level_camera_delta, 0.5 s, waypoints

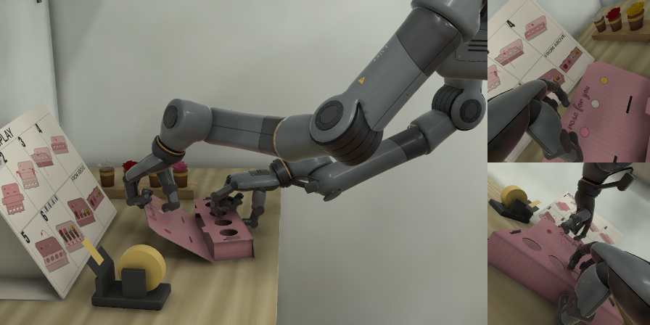R -40 587 1459, -47 88 -10, -86 -48 -17, 28, tips 17 15 108, 27 77 109, 6 44 75, -13 41 66. L -190 537 1389, 6 100 -3, 92 -7 -38, 28, tips 18 -16 108, 27 -77 109, 6 -44 75, -13 -40 67. Base. Camera 618, 0 30 95, 100 1 0

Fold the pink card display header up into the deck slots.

R500507501501501497499t500500499i500498502m500500500r500499500 L570450515500503498498t500499500i500505499m500500501r500500500 B500500500
